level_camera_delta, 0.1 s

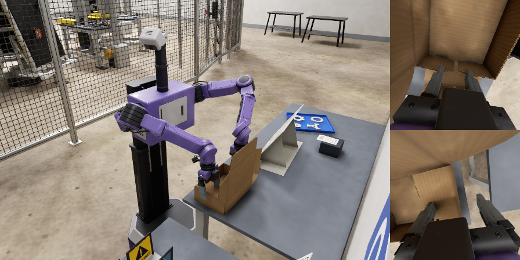R 71 855 1003, 11 99 -9, -63 0 -78, 91. L 228 867 1198, 1 100 0, -78 1 62, 48. Base. Camera 1733, 0 47 88, 100 0 0

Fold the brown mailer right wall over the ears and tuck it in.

R510532500492499490476 L500507501501500500501 B500500500
